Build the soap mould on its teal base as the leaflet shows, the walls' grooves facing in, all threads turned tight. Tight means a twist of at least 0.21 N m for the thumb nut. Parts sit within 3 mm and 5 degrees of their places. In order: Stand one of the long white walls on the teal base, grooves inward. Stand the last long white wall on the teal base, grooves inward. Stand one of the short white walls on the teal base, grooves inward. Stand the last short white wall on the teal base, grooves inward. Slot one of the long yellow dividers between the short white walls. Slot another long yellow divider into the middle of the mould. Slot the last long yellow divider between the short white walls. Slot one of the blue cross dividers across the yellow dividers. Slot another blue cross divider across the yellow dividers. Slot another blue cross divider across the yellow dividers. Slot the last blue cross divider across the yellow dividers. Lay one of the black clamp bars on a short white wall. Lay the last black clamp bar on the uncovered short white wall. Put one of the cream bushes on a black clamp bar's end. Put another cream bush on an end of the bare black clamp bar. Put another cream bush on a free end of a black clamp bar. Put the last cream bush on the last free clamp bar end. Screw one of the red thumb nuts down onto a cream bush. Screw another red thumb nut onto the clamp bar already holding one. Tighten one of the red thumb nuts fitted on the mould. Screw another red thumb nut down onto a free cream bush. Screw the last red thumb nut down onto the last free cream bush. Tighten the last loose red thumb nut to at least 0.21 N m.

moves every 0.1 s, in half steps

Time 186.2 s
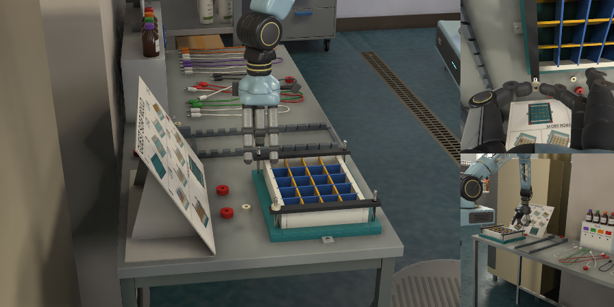C527 R512692634500600494500494400011t500479659i530599675m500514661r470594676e571532680

R502506501
R500506500
R501506498
R503504499
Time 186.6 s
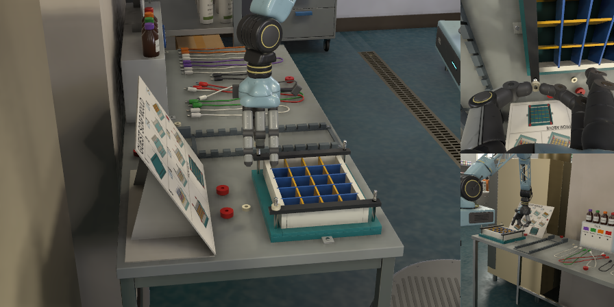C527 R513693634500600494500494400011t500479659i530599675m500514661r470594676e571533680

R502502501
R500500500
R498502499
hold
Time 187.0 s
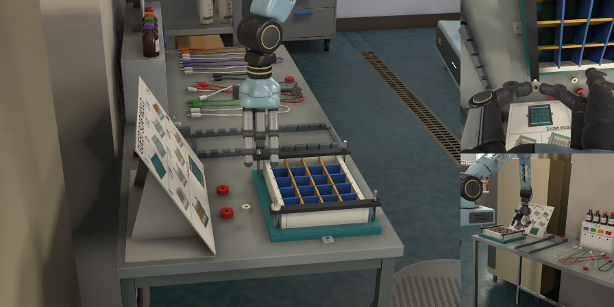C527 R513694634500600494500494400011t500479659i530599675m500514661r470594676e570533679

R497502501
R501500503
R501502503
R502502501
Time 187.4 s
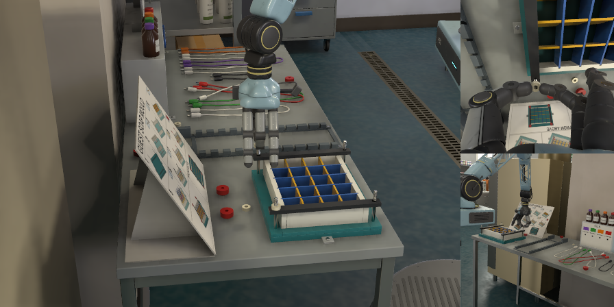C527 R513694634500600494500494400011t500479658i530599675m500514661r470594676e570533679

R501506498
R501510498
R500512500
R500512500
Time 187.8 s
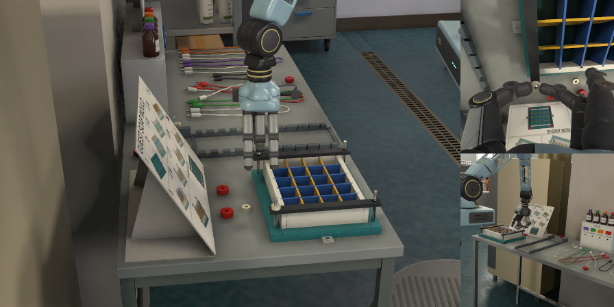C527 R512696634500600494500494400011t500479658i530599675m500514661r470594676e569534679

R500512500
R502512501
R502512501
R500510500
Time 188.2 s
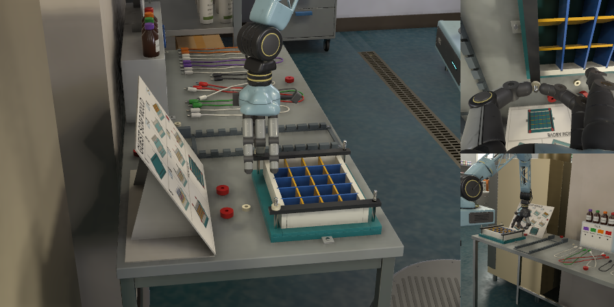C527 R513698634500600494501494400011t500479658i530599675m500514661r470594676e568536678

R500510500
R500508500
hold
hold
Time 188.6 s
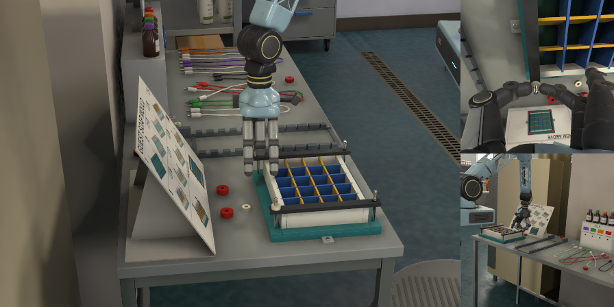C527 R513699634500600494500494400011t500479658i530599675m500514661r470594676e567537678

Rt500505497m500492495
Rt500502499m500497498
R499498502t500499500m500501500
hold
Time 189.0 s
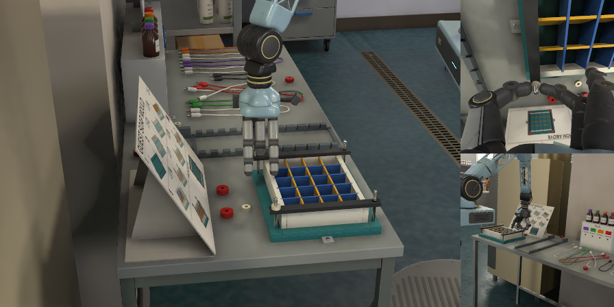C527 R513699634500600494500494400012t500479658i530599675m500514661r470594676e568537678

R500496500t500498500m500501500
Rt500497500i500508495m500505500r500510495
R500496500t500494500i500514491m500508500r500519489
R500494500t500492500i500515490m500510499r500520489
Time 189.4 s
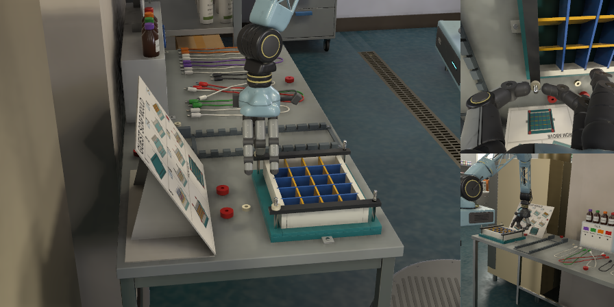C527 R513699634500600494500494400021t500475658i530608669m500520661r470607670e568536678

R500482500t500495500i500515489r500519487
R500466496i500513490r500512491
R495442478500502500500t500501500m500502500r500508493
R489430453t500501500i500505496
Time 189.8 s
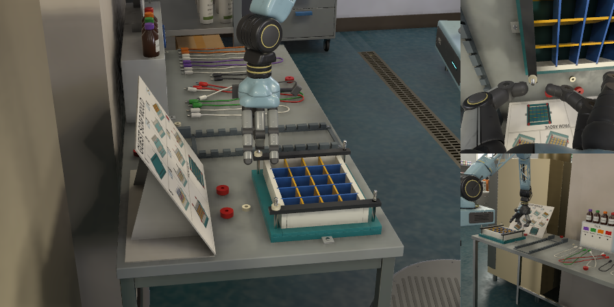C527 R512693633500600494500494400030t500471658i530622659m500525660r470622659e571533679

R478438415500506500500i500502498
R473466388501508498500r500502499
R472512376501510498500i500501499
R473554388500510500500
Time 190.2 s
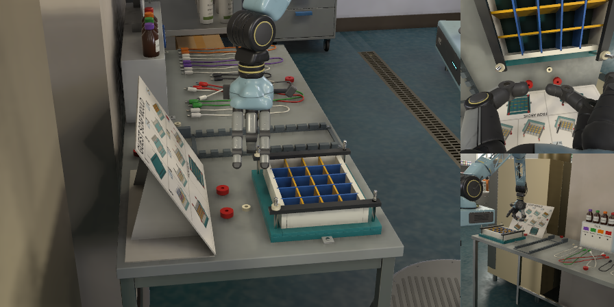C527 R507687610501600494494494400030t500472658i530624657m500525660r470625657e571534668

R479590417
R485606447499504502500
R493604472
R496588489
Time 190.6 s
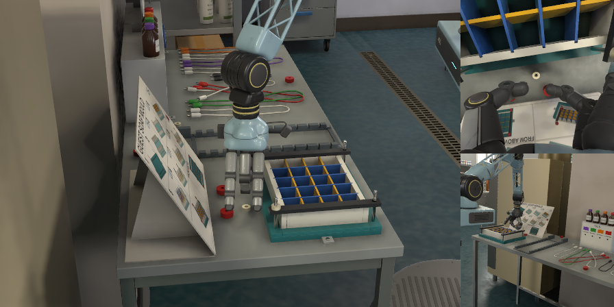C527 R504706600501600495491495401030t500472658i530625657m500525660r470625657e562550656

R501562498
R501540503
R501520503
hold
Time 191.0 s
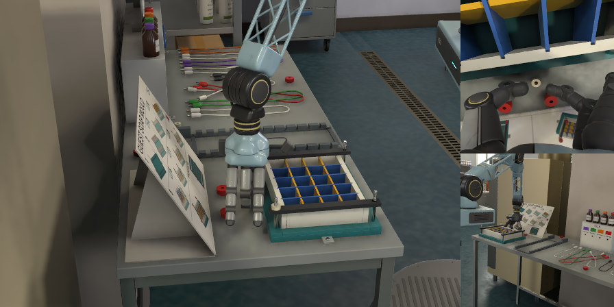C527 R504714600500600494491494401030t500472658i530625657m500525660r470625657e559556653

hold
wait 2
R500502500
R498506499
R497510501
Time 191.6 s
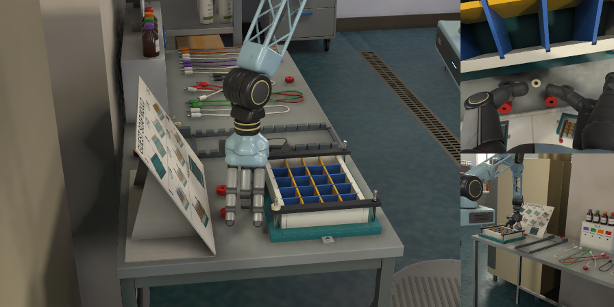C527 R504714600500600494491494401030t500472658i530625657m500525660r470625657e559556653

R499510502502500501500
R501510503
R502510501
R500512500
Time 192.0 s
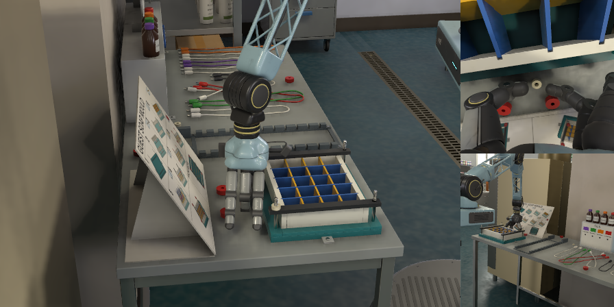C527 R504716600499600495491495400030t500472658i530625657m500525660r470625657e559558652

R500512500
R500510500
R500510500
R500510500
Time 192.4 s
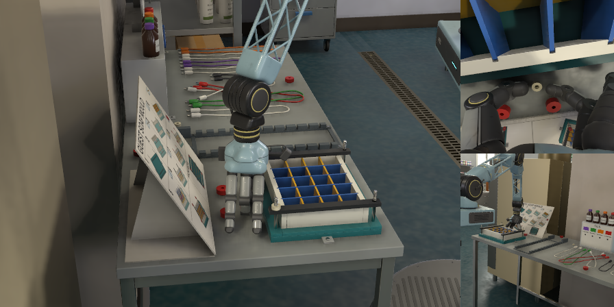C527 R503719600499600495491495400030t500472658i530625657m500525660r470625657e558559652

R500510500
R500500500
hold
hold
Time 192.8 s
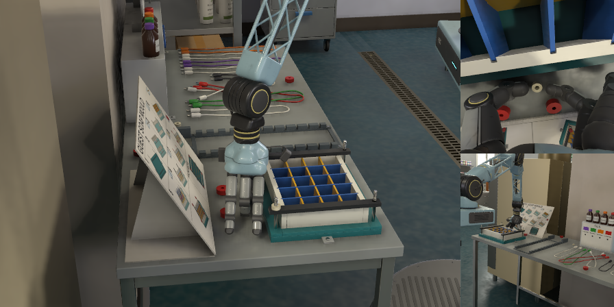C527 R503719600499600495491495400029t500473658i530625657m500525660r470625657e558560651

hold
hold
Rt500499500
hold
R500498500
R500494500t500499501
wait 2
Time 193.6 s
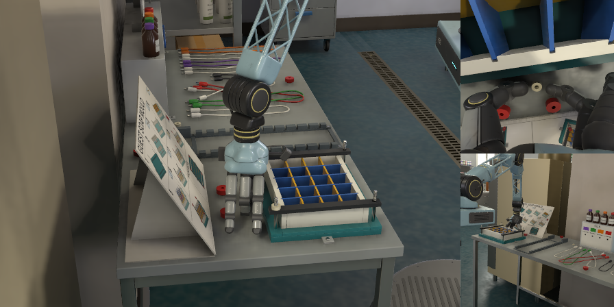C527 R503718600499600495491495400030t500472658i530625657m500525660r470625657e558559652

hold
Rt500502499m500499500
Rt500506499m500495500
hold
Rm500495500
Rt500503500m500495500
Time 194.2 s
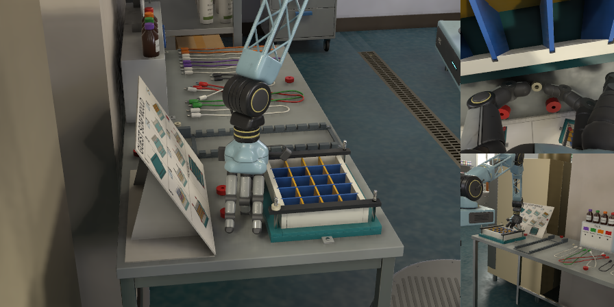C527 R503718600499600495491495400021t500476658i530625657m500521660r470625657e558559652

Rm500495500
Rt500503500m500495500
Rt500504500m500495500
Rt500504500m500495500
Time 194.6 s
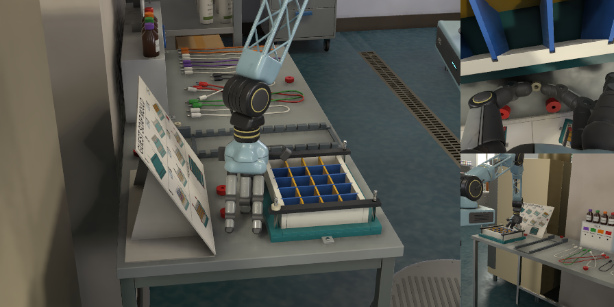C527 R503718600499600495491495400013t500479658i530625657m500515660r470625657e558559652

Rt500500499m500499499
Rt500502498i500497503m500495497r500497503
Ri500493506r500494505
R502498501t500503499i500493506m500494498r500494505
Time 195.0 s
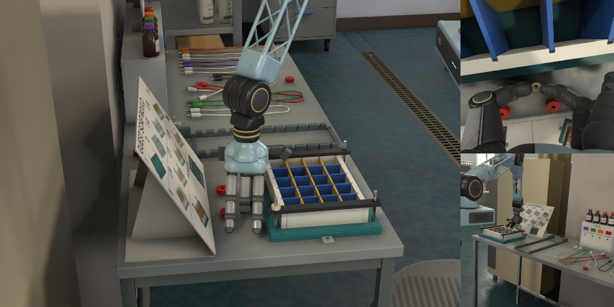C527 R503718600499600495491495400012t500479658i530622659m500515660r470622659e558559652

R502488501t500504498i500492506m500494497r500494505
R500472500i500492506m500493497r500492506
R499446502t500506497i500492506m500492496r500492506
R502422501i500492505m500491496r500493505
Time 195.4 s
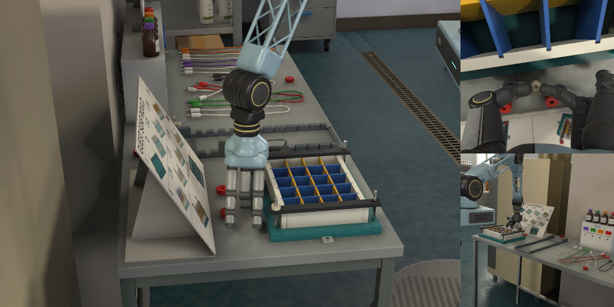C527 R504715600499600495492495400012t500479658i530614666m500514660r470615665e560555653

R505392498i500492505r500493505
R513374495501500498500t500507497i500492505m500490495r500493504
R542374486i500492505r500494504
R574388475
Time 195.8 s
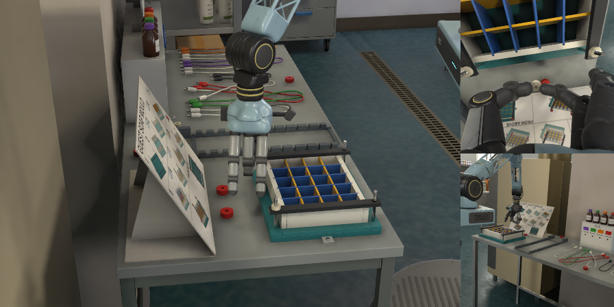C527 R507690599499600495491495400011t500479658i530603673m500514660r470605672e569540657

R610422463i500496502r500495502
R629454456r500498501
R638482454i500498501r500498501
R641494453499500497500i500498501r500496502
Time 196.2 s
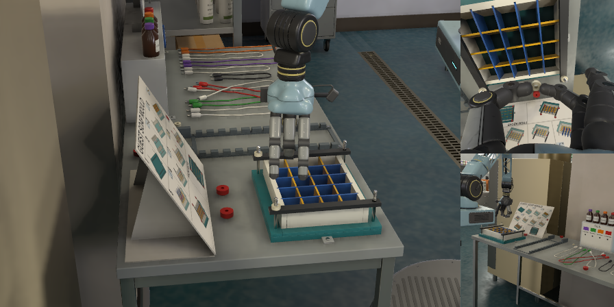C527 R530679591499600495491495401011t500479658i530599675m500514660r470602673e584525653

R643500454i500498501r500497502
R641502453
R636510455r500498500
R625522459i500499500r500500499
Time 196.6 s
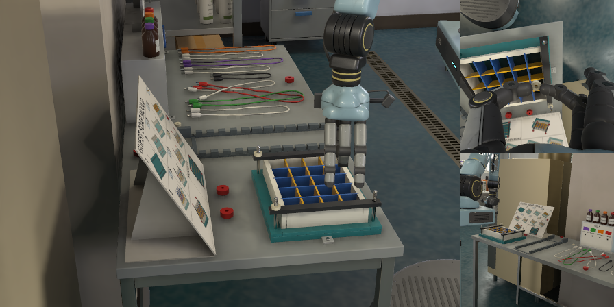C527 R558680581499600495491495401011t500479658i530597676m500514660r470599675e596518645

R598538469
R570550478498500499500i500498500r500497501
R538548489
R517536497
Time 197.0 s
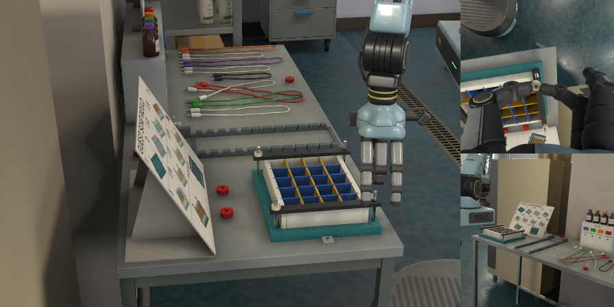C527 R574688576499600494491494401011t500479658i530595676m500514660r470596675e600520635

R504518500
hold
R498500499
hold
